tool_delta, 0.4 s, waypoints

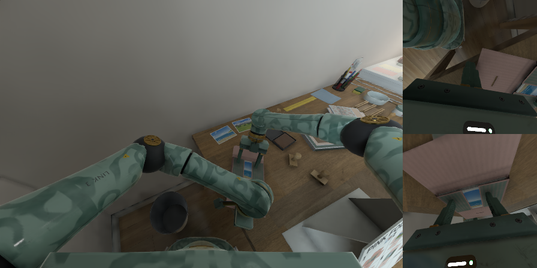R 214 564 298, -16 87 -48, 95 0 -31, 70. L 135 577 95, -1 100 -1, 25 1 97, 0. Base. Head 0 50. Camera 589, 0 77 64, 100 0 0

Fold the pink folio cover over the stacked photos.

R501501501500500500500 L500505502500500500501 B500500500
